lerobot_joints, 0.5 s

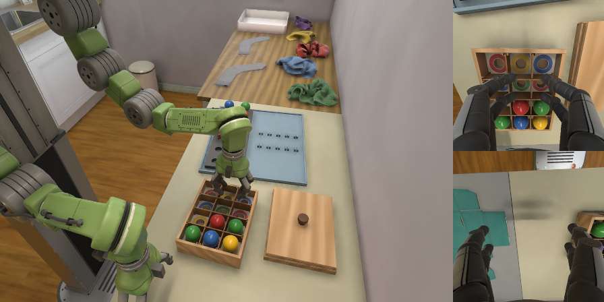R joints 14 -19 68 64 119 149 15, 459 -294 148, 0 0 -100, 0 100 0, 126, tips 18 -74 147, 18 74 147, -18 74 147, -18 -74 147. L joints -16 20 27 61 129 137 -39, 567 53 113, 0 -1 -100, 100 -6 0, 42, tips 18 29 147, 18 -29 147, -18 -29 146, -18 29 146. Torso joints 809. Base. Camera 679 -495 784, -17 72 -67, 97 23 0
{"right_j1.pos": 14.3, "right_j2.pos": -19.4, "right_j3.pos": 68.2, "right_j4.pos": 64.5, "right_j5.pos": 118.9, "right_j6.pos": 149.3, "right_j7.pos": 14.5, "right_grip.pos": 100, "right_thumb_x.pos": 18.4, "right_thumb_y.pos": -73.8, "right_thumb_z.pos": 146.7, "right_index_x.pos": 18.4, "right_index_y.pos": 73.6, "right_index_z.pos": 146.7, "right_middle_x.pos": -18.4, "right_middle_y.pos": 73.6, "right_middle_z.pos": 146.7, "right_ring_x.pos": -18.4, "right_ring_y.pos": -73.6, "right_ring_z.pos": 146.7, "left_j1.pos": -16.5, "left_j2.pos": 19.5, "left_j3.pos": 27.2, "left_j4.pos": 60.9, "left_j5.pos": 128.6, "left_j6.pos": 136.9, "left_j7.pos": -38.6, "left_grip.pos": 33, "left_thumb_x.pos": 18.3, "left_thumb_y.pos": 28.7, "left_thumb_z.pos": 146.9, "left_index_x.pos": 18.4, "left_index_y.pos": -28.8, "left_index_z.pos": 146.7, "left_middle_x.pos": -18.4, "left_middle_y.pos": -28.7, "left_middle_z.pos": 146.5, "left_ring_x.pos": -18.4, "left_ring_y.pos": 28.8, "left_ring_z.pos": 146.3, "t1.pos": 809.0, "forward.pos": 0.0, "left.pos": 0.0, "turn_left.pos": 0.0}

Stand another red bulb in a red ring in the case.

{"right_j1.pos": 14.3, "right_j2.pos": -19.4, "right_j3.pos": 68.1, "right_j4.pos": 64.5, "right_j5.pos": 118.9, "right_j6.pos": 149.2, "right_j7.pos": 14.6, "right_grip.pos": 100, "right_thumb_x.pos": 18.4, "right_thumb_y.pos": -73.8, "right_thumb_z.pos": 146.7, "right_index_x.pos": 18.4, "right_index_y.pos": 73.6, "right_index_z.pos": 146.7, "right_middle_x.pos": -18.4, "right_middle_y.pos": 73.6, "right_middle_z.pos": 146.7, "right_ring_x.pos": -18.4, "right_ring_y.pos": -73.6, "right_ring_z.pos": 146.7, "left_j1.pos": -3.8, "left_j2.pos": 3.3, "left_j3.pos": 38.8, "left_j4.pos": 68.8, "left_j5.pos": 122.5, "left_j6.pos": 144.7, "left_j7.pos": -57.2, "left_grip.pos": 33, "left_thumb_x.pos": 18.3, "left_thumb_y.pos": 28.7, "left_thumb_z.pos": 147.2, "left_index_x.pos": 18.4, "left_index_y.pos": -28.6, "left_index_z.pos": 146.8, "left_middle_x.pos": -18.4, "left_middle_y.pos": -29.0, "left_middle_z.pos": 146.9, "left_ring_x.pos": -18.4, "left_ring_y.pos": 29.5, "left_ring_z.pos": 146.8, "t1.pos": 809.1, "forward.pos": 0.0, "left.pos": 0.0, "turn_left.pos": 0.0}
